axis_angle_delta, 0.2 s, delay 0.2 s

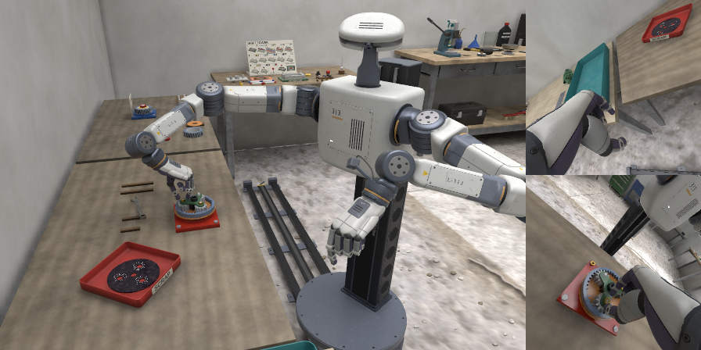R 543 -331 88, 0 1 -100, -89 45 1, 7, tips 15 31 125, 15 63 126, 7 43 74, -10 41 66, -22 39 59. L 495 276 163, 0 0 -100, -99 17 0, 32, tips 15 -14 124, 15 -79 126, 6 -43 74, -9 -40 66, -21 -39 60. Base. Camera 1109 682 705, -61 -67 -44, -74 67 -1

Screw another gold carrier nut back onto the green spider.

right position: -0.1 -0.2 0.0; rotation: -0.01 -0.01 1.00 55.2; gripper: 0.8; thumb: 0.0 0.0 0.0; index: 0.0 0.0 0.0; middle: 0.0 0.0 0.0; ring: 0.0 0.0 0.0; little: 0.0 0.0 0.0
left position: 0.0 0.0 0.0; rotation: -0.99 -0.15 -0.04 0.1; gripper: 3.2; thumb: 0.0 0.1 0.0; index: 0.0 0.0 0.0; middle: 0.0 0.0 0.0; ring: 0.0 0.0 0.0; little: 0.0 0.0 0.0
base: 0.0 0.0 0.0
